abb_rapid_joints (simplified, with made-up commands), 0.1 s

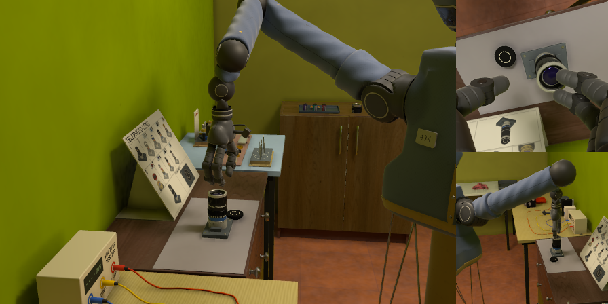R joints -18 119 19 131 -70 19 115, 524 -471 156, 0 1 -100, 88 48 0, 61, tips 0 -42 168, 15 41 170, -15 42 170. Torso joints 576. Base. Camera 1377 703 670, -57 -77 -29, -80 60 -1
MoveAbsJ [-18.5,118.7,19.3,130.7,-70.4,19.1,115.0], v10, fine, tool0;
g_MoveTo 61.1;
Set_thumb [0.0,-42.2,167.9];
Set_index [15.2,41.2,169.5];
Set_middle [-15.2,41.6,170.2];
Set_torso [576.4];
Set_base [0.0,0.0,0.0];

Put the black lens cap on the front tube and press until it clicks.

MoveAbsJ [-13.7,119.3,14.0,132.4,-69.4,19.3,105.5], v300, fine, tool0;
Set_thumb [0.0,-42.1,168.2];
Set_index [15.2,41.3,169.5];
Set_middle [-15.2,41.5,170.5];
